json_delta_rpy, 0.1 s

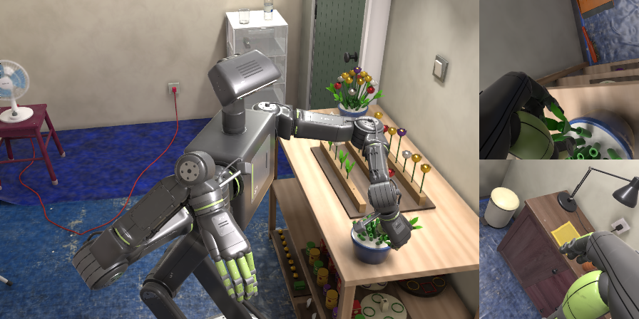R 201 -460 433, -1 0 -100, 82 -57 0, 96, tips 15 -12 123, 21 106 124, 4 106 125, -13 107 122, -28 104 102. L 462 86 149, -27 59 -76, -82 27 50, 18, tips 15 -23 124, 15 -68 126, 7 -43 67, -10 -42 60, -22 -40 55. Base. Camera 478 -1122 1149, -31 79 -53, 93 36 -2

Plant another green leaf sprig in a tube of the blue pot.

{"left": {"position": {"x": 0.2, "y": -0.9, "z": 0.7}, "grip": 0.31}}
